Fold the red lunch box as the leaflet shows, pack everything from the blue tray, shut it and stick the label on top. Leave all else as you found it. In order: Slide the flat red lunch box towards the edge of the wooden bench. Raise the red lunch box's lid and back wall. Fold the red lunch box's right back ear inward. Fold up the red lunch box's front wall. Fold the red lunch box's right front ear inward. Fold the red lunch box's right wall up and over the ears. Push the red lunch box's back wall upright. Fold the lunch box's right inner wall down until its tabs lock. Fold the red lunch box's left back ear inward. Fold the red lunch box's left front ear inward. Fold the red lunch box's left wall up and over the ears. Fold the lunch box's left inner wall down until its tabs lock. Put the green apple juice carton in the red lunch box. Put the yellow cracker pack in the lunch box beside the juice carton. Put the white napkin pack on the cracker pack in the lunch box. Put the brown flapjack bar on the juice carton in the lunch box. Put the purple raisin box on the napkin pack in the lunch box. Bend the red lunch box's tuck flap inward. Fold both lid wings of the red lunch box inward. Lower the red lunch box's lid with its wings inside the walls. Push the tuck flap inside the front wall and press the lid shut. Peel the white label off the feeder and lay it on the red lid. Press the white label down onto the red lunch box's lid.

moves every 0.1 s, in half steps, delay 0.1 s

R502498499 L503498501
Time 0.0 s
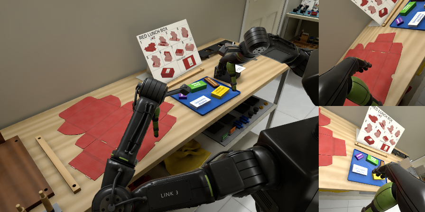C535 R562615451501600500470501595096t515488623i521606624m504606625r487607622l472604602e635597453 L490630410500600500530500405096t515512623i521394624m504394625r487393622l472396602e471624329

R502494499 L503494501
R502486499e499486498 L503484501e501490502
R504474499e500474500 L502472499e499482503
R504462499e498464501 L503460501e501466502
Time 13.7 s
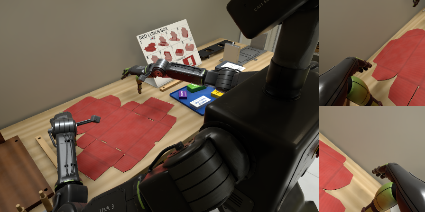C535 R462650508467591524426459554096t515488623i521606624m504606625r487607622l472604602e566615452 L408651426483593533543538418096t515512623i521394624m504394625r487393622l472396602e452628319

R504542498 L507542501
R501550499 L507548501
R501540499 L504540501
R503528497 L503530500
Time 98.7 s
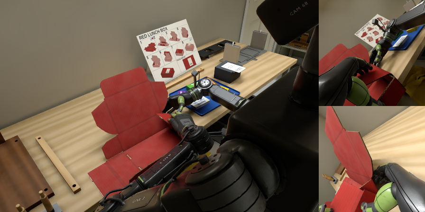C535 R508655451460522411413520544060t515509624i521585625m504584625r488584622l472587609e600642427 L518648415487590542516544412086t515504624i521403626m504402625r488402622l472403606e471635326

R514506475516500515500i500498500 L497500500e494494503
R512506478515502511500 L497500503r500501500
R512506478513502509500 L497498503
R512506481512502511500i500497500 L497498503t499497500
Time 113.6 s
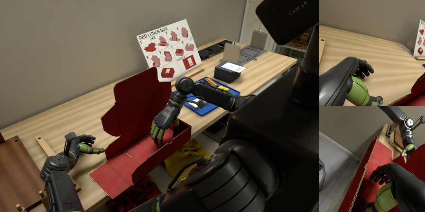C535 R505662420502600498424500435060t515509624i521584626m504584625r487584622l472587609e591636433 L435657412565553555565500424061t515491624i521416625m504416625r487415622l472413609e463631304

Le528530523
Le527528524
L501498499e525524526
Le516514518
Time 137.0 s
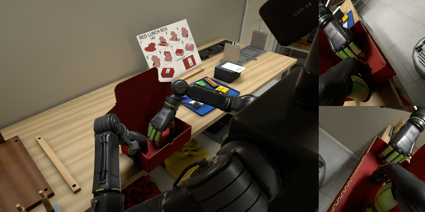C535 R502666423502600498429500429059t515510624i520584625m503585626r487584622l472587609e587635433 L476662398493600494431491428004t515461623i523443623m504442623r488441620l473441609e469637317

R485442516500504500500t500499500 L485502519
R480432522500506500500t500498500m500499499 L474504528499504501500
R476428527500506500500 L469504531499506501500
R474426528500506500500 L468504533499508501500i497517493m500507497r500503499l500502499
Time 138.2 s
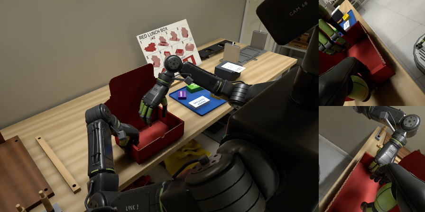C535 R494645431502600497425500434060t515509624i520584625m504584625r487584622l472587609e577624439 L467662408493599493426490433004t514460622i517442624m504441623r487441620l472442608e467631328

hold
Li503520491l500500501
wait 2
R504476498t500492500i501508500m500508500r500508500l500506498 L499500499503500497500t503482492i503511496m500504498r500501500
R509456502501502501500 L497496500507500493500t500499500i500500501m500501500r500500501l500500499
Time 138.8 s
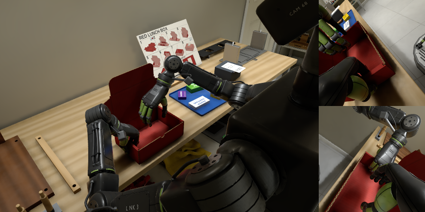C535 R495645431502600497425500434060t515509624i521584625m504584625r487584622l472587609e577624439 L467662408493600494426490433004t514460622i517442624m504441624r487441620l472442609e467631328

R522456509507504504500t500494500 L496492502508498491500t500502500i499498500m500498500r500498500l500498500
R538470515510506507500 L496486502508498491500t500504500i498496500m500496500r500496500l499495500
R548480519509508508500 L497478500512500487500r500496499l500496500
R551486522510508509500 L499470499516500482500i499499500m500499500r500499500
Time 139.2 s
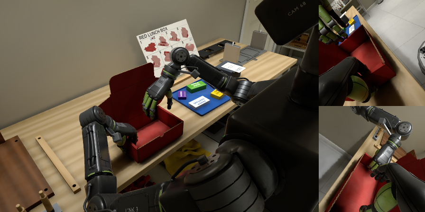C535 R501636435498600503422500437075t515502624i521592625m504592625r487592622l473593607e584623442 L466659409502600502426502433012t514465623i517438624m504438624r487437620l472438609e467632326

R549488523512508508500 L497466494519500479500t500504500i501500500m500500501r500499500l500495500
R546490523512508508500 L495464493522500476500t500505501i502499500m500499501r500499501l500495500
R548492522512508508500 L495466493523500475500m500498501r500498501
R548490522512508508500 L495470493523500475500t501503502i503498501
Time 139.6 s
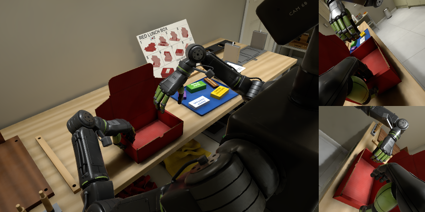C535 R511634441491599513418500442075t515502624i521592625m504592625r487592622l473593607e596625444 L466652409519597517428526435017t514469623i518437624m504437625r487436621l472433609e468633323

R549490523512508508500 L495474493523500475500t501502501i503498501l501500500
R543490521512508508500e548506498 L497476494520500478500r500499500
R527494511 L498484496512500487500
Lm500499500
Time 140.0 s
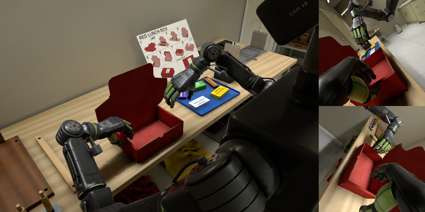C535 R519633445487597521416500446075t515502624i521592625m504592625r487592622l473593607e605625444 L466647408533590530434544440020t515471624i521436625m504436625r487435621l473433609e469635321

hold
R500498500
R501498499 L501498499500500500500
hold
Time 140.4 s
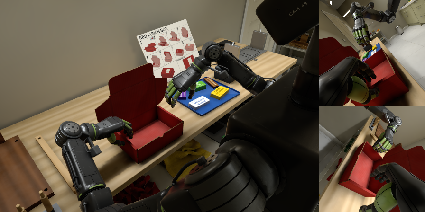C535 R520633446487597520416500446075t515502624i521592625m504592625r487592622l473593607e606625444 L466647408533589531434545440021t515471624i521436625m504435625r487435621l473433609e469636321

L504498498
R503498497 L506498497
hold
hold
hold
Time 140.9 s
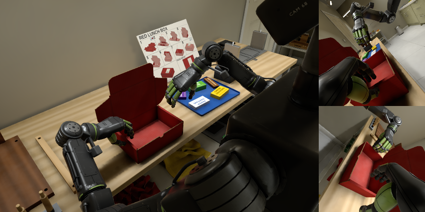C535 R520633445487597520416500446075t515502624i521592625m504592625r487592622l473593607e606625444 L466647408533589531434545440021t515471624i521436625m504435625r487435621l473433609e469636321

L500500497t500495500i500505500m500504500r500504500l500505500
hold
L500502497t500495500i500505500m500504500r500504500l500505500
L500502497t500496500i500504500m500504500r500504500l500503500
L500502497t500497499i500502499m500501500
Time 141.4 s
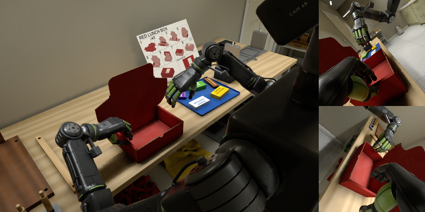C535 R520633445487597520416500446075t515502624i521592625m504592625r487592622l473593607e606625444 L466648408533589531434545440010t515465624i521441626m504440625r487440621l473439609e469636321

L500502497t501487496i500507498m500503499
L500510497t500497499i500502499m500501500r500501500
L501520499t500496499i500503500m500501500r500505500l500505500
L503528497t500499500i499504499
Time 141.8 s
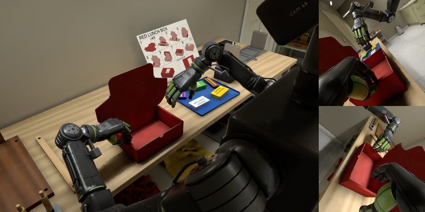C535 R520633445487597520416500446075t515502624i521592625m504592625r487592622l473593607e606625444 L466648408533589531434546440004t516460623i521442625m504441625r487442621l473440609e470636321

L503536497i499507498r500501500
L501544499t500497499i499505498r501501500
L501550499
L501544499496500499500i500506498r501504499
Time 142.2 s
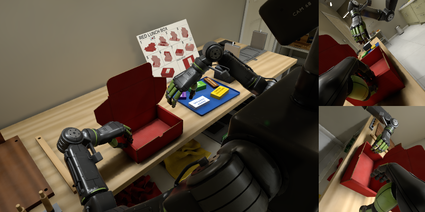C535 R520633445487597520416500446075t515502624i521592625m504592625r487592622l473593607e606625444 L466652408533588533434547441007t515462623i521440626m504439626r487439623l473443609e471637321

L501552496l500501500
L501552496
Ll500501500
hold
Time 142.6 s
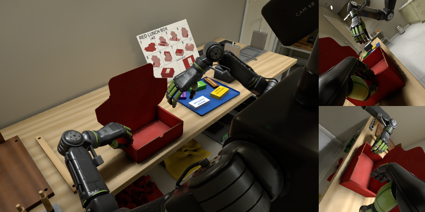C535 R521632445487597521416500446075t515502624i521592625m504592625r487592622l473593607e606625444 L466653408531588537433548443007t515460623i521439626m504438626r487437623l473441609e471638320

Ll500501500
hold
Ll499500500
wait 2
L501534499487502496500t500501501i500504499m500501499r500503498l500499501
L501522499491500498500t500516503i500490501m500489501r500495499l497487503
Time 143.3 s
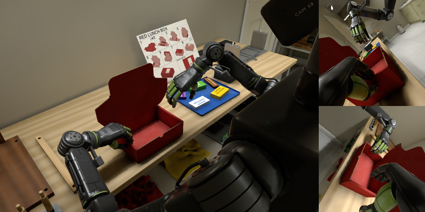C535 R520632445487597521416500446075t515502624i521592625m504592625r487592622l473593607e606625444 L466653408531588537433548443007t515460623i521439626m504438626r487437624l473440608e472638320

L501508499494500497500t500532502i500477500m500480500r499476499l499478502
L503486500500500497500t500534500i500472499m500476499r500472499l501475500
L501442496t500524499i500479498m500483499r501478499l501482497
L501418482497496500500m500489499l502490498
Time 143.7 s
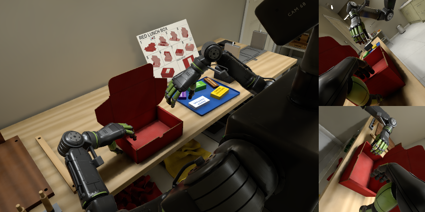C535 R519633446488597520416500446075t515502624i521592625m504592625r487592622l473593607e606625444 L465652408531587537434548443062t515491625i521414626m504416626r487413623l472415610e472639319

L491428451487488499500l500494498
L481452423476480497500
L477468409473476497500l500498499
L477472406473476497500
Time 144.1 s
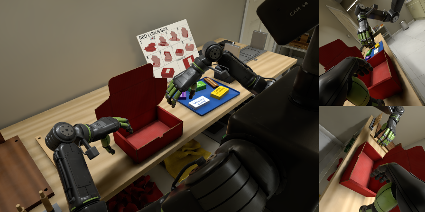C535 R520633445487597520416500446075t515502624i521592625m504592625r487592622l473593607e606625444 L462638393528592528443539428075t515499624i521408625m504409625r488408622l472407608e467635307

L477474406471478496500
L477474409471478496500l500501501
L477476409473476497500
L479476408473476497500l500500501
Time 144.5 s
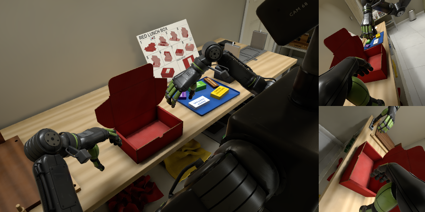C535 R520633445487597520416500446075t515502624i521592625m504592625r487592622l473593607e606625444 L457633373526596513458524412076t515499624i521408625m504409625r488408622l473407608e463630291

L479476408473476497500l500499500
L479476416473478497500
L488484448483488498500
L498494482
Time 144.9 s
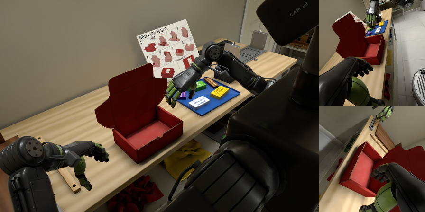C535 R520633445487597520416500446075t515502624i521592625m504592625r487592622l473593607e606625444 L453628355527596501472509404076t515499624i521408625m504409625r488408622l473407608e462623278

hold
hold
hold
hold
B500496500
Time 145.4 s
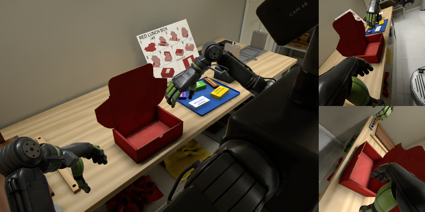C535 R520633445487597520416500446075t515502624i521592625m504592625r487592622l473593607e606625444 L453629355527596501472509404076t515499624i521408625m504409625r488408622l473407608e462623278

B501484500
B503468500
B504457500
B504454499
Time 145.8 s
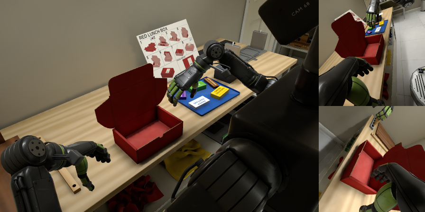C535 R523632449488597521416501446075t515502624i521592625m504592625r487592622l473593607e611625449 L456629359528596501472509404076t515499624i521408625m504409625r488408622l473407608e467623283

B503458499
B502471500
B501488500
hold
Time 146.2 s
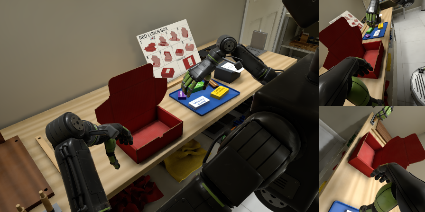C535 R538633465487597520415499447075t515502624i521592625m504592625r487592622l473593607e623625462 L471628375527596500471508404076t515499624i521408625m504409625r488408622l473407608e479623296

hold
hold
hold
hold
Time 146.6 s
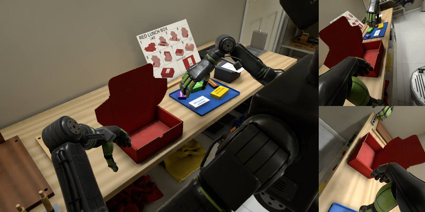C535 R536632462488597521416501446075t515502624i521592625m504592625r487592622l473593607e623625461 L468629373528596501472509404076t515499624i521408625m504409625r488408622l473407608e479623296

hold
hold
hold
hold
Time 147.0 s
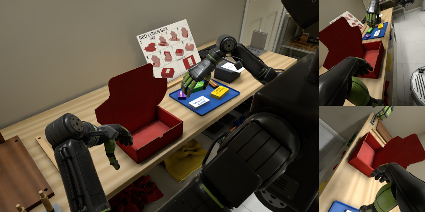C535 R537633463487597520416500447075t515502624i521592625m504592625r487592622l473593607e623625462 L469629374527596501472509405076t515499624i521408625m504409625r488408622l473407608e479623296

E498500
E484500
E462500
E446500
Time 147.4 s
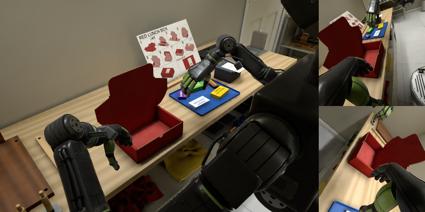C535 R537633463487597520416500446075t515502624i521592625m504592625r487592622l473593607e623625462 L469629374527596501472509405076t515499624i521408625m504409625r488408622l473407608e479623296

E450500
hold
hold
hold
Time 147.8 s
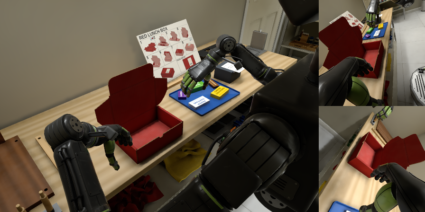C535 R536633463487597520416500446075t515502624i521592625m504592625r487592622l473593607e623625462 L469629374527596501472509405076t515499624i521408625m504409625r488408622l473407608e479623296

hold
hold
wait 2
R505504519500516500500t500504500i500499500m500499500r500497500l500497501
R508510539500530500500t501515500i499493500m500496500
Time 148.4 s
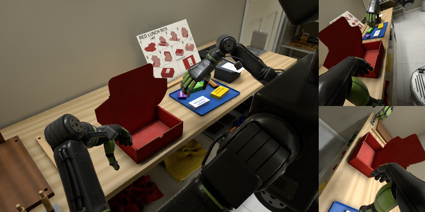C535 R537633463487597520416500446075t515502624i521592625m504592625r487592622l473593607e623625462 L469629374527596501472509405076t515499624i521408625m504409625r488408622l473407608e479623296

R510512549499536502500t500506500i499498500m500498500l500498501
R510510549499536502500t501516499i500491500m500494500
R509510546500536500500t499494500i500501500m500499500l500498501
R509510546502538501500i500501500l500499500
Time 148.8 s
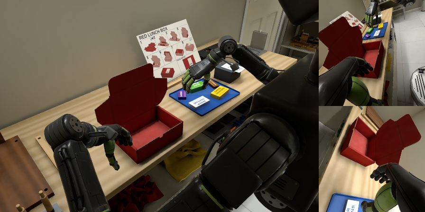C535 R538636474494597522404500472056t516515624i521585626m504587625r487589622l473591609e627626461 L469629374527596501472509405076t515499624i521408625m504409625r488408622l473407608e479623296

R508512548502538501500l500501500
R509512546500536500500t500496500l500501500
R509510546500536500500
R508510548502536501500
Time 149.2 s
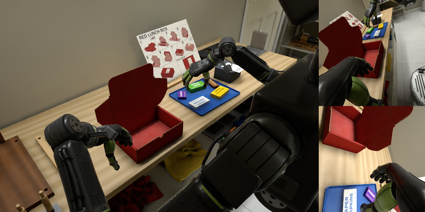C535 R540639485500597524400500500067t515506624i521588626m504588625r487589622l473591609e627627460 L469629374527596501472509405076t515499624i521408625m504409625r488408622l473407608e479623296

R508510548502536501500
R509512546500536500500
R509510546500536500500
R508510548502536501500
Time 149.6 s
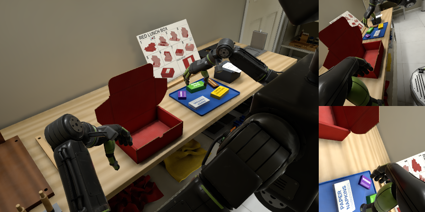C535 R542641494506597523403501524068t515506624i521588626m504588625r487589622l473590609e626627460 L469629374527596501472509405076t515499624i521408625m504409625r488408622l473407608e479623296

R508510548502536501500
R509512546500536500500
R509512546500536500500
R508510548502536501500
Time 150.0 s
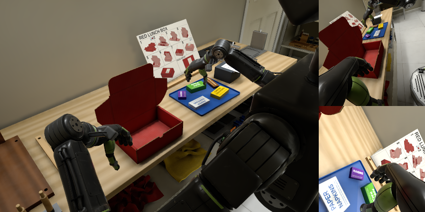C535 R544645506513597520415501553068t515506624i521588626m504588625r487589622l473590609e622628460 L469629374527596501472509405076t515499624i521408625m504409625r488408622l473407608e479623296

R508510548502536501500
R508512548500536500500
R510512549500536500500
R509510546502536501500
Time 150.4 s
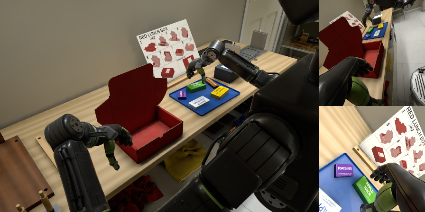C535 R545648516518597516433501574068t515506624i521588626m504588625r487589622l473590609e616627460 L469629374527596501472509405076t515499624i521408625m504409625r488408622l473407608e479623296

R511510547502536501500
R510510544500534500500
R505504528500522500500
hold
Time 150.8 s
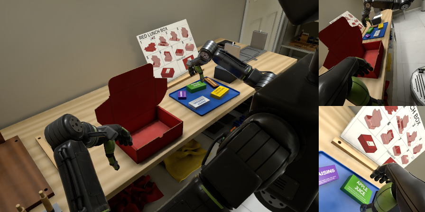C535 R547650525521597511452501588068t515506624i521588626m504588625r487589622l473590609e611625461 L469629374527596501472509405076t515499624i521408625m504409625r488408622l473407608e479623296

R503498499502500501500
hold
R503502499t500501500r500499500
R503522495
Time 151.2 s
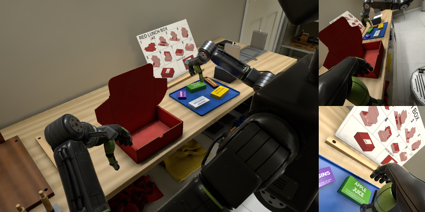C535 R547651526522597511455500589068t515506624i521588626m504588625r487589622l473590609e610625461 L469629373527596501472509405076t515499624i521408625m504409625r488408622l473407608e479623296

R503542490500498500500
R501546489
R501538494
R502532496
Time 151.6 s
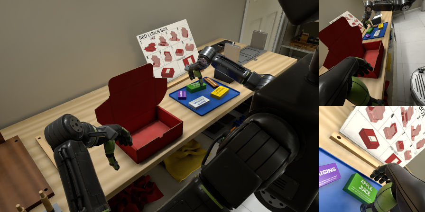C535 R547658525521597511454500589067t515506624i521588626m504588625r487588622l473590609e611628459 L469629374527596500472509405076t515499624i521408625m504409625r488408622l473407608e479623296

R503524499
R503514499
hold
R501498498
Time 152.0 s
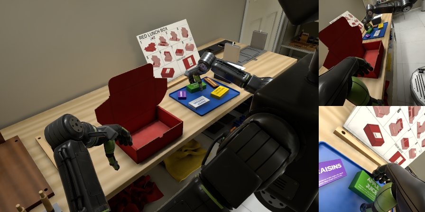C535 R547664524522597511454500589067t515506624i521588626m504588625r487588622l473590609e612630457 L469629374527596501472509405076t515499624i521408625m504409625r488408622l473407608e479623296

hold
hold
hold
R502498501
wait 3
Rt500511500i500489500m500488500r500489500l500489500
hold
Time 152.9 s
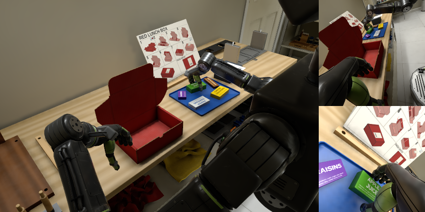C535 R547664524521597511454500589066t515507624i521588626m504588625r487588622l473590609e612630457 L469629374527596501472509405076t515499624i521408625m504409625r488408622l473407608e479623296

Rt500511500i500489500m500488500r500488499l500490500
Rt500510500i500490500m500503500r500493499l499491500
Rt500501500i500499500m500499500r500495500l500495500
Rt501507499i500497499m500497499r500499500
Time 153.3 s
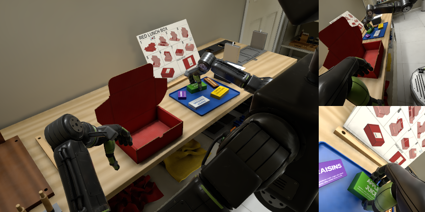C535 R547664524521597511454500589048t515515625i521577626m504579626r487576622l472574610e611630457 L469629374527596501472509405076t515499624i521408625m504409625r488408622l473407608e479623296

R503498499t501514497i500493498m500494499r500499500
Rt501517497i500491498r500498499
Rt501518497i500489499m500494499l500498500
Rm500493499
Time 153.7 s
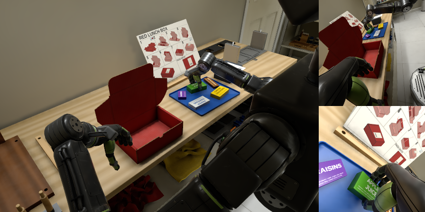C535 R547664524522597511454500589045t515517624i521577626m504577625r487576621l473573609e612630457 L469629374527596501472509405076t515499624i521408625m504409625r488408622l473407608e479623296

hold
Rt500518497i500489498m500494499
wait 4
R501492498
R501482498
R503456499
R503422499
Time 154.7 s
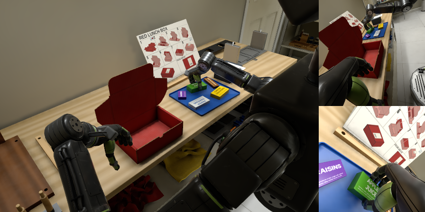C535 R547661524522597511454500589045t515516624i521576626m504576625r487575621l473572609e611629458 L469629374527596500472509405076t515499624i521408625m504409625r488408622l473407608e479623296

R503422499
R503458499
hold
hold
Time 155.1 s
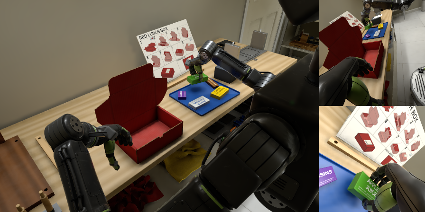C535 R547649524521597511454500589045t515516624i521576626m504576625r487575621l473572609e610626460 L469629373527596501472509405076t515499624i521408625m504409625r488408622l473407608e479623296

hold
hold
R490492460500484500500
R479486422500468500500
R476482407501462498500
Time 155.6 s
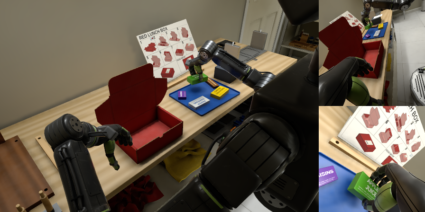C535 R545649519520597513447500585045t515516624i521576626m504576626r487575621l473572609e613628459 L469629374527596500472509405076t515499624i521408625m504409625r488408622l473407608e479623296

R478482408501462498500
R476484407500462500500
R477484410500462500500
R475484409500462500500
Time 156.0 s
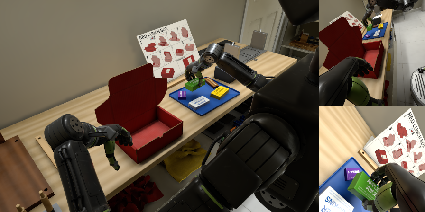C535 R540646499516597519425500567045t515516624i521576626m504576626r487575621l473572609e616632456 L469629373527596501472509405076t515499624i521408625m504409625r488408622l473407608e479623296

R477484410498462499500
R477484410498462499500
R475484409500462500500
R474484410500462500500
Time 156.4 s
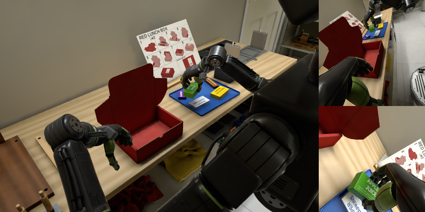C535 R534642480510597523410500543045t515516624i521576626m504576626r487575621l473572609e615634454 L469629374527596500472509405076t515499624i521408625m504409625r488408622l473407608e479623296

R472486414498462499500i499490498r501500501
R465486419497464501500
R457490424499464502500
R450492429500462500500r500498500
